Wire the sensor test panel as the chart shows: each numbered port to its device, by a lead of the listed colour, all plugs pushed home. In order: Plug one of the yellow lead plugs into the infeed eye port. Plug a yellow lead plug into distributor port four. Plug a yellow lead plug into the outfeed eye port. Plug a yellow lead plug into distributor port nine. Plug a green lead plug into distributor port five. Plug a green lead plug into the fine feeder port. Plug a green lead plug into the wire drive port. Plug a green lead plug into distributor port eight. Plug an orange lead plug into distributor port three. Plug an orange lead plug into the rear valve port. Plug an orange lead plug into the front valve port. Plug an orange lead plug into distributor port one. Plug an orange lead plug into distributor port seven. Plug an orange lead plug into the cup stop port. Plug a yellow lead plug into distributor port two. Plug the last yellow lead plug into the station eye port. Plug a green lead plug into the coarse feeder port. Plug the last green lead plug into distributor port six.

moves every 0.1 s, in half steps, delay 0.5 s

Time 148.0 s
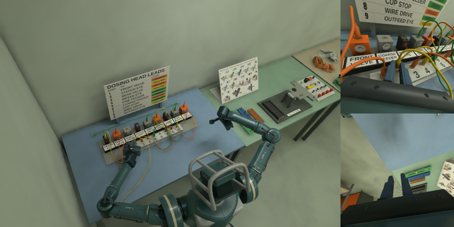C551 R615816479538591516463499593020e661773436 L460852468500541591600500500013e439815347

L520500501
L520500501
L518500500
L513502500
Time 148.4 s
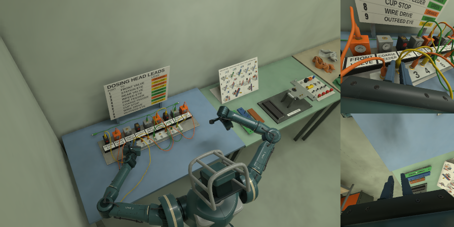C551 R615816479538591516463499593020e661773436 L460851468500541591600500500013e439815346

L500500500
L491500500
L487502500
L487504500
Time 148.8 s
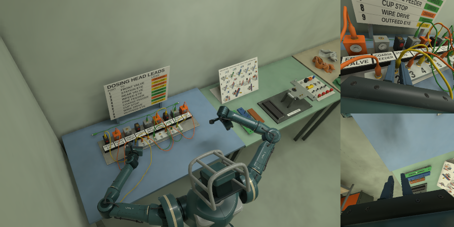C551 R615816479538591516463499593020e661773436 L463851468500539592600500501013e439817347

L493510501
L498516499
L499524502
L499528502
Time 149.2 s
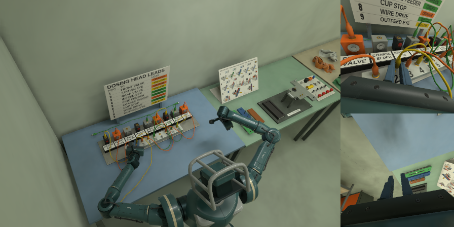C551 R615816479538591516463499593020e661773436 L464851468500539592600500500013e439818347

L499530502
L497532501e504520500
hold
hold
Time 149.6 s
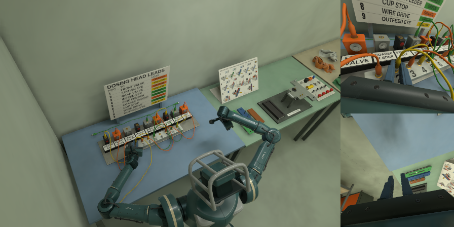C551 R615816479538591516463499593020e661773436 L463852468500538592600500500013e439818346

hold
L499518502
L499512502
L499504502e501500503
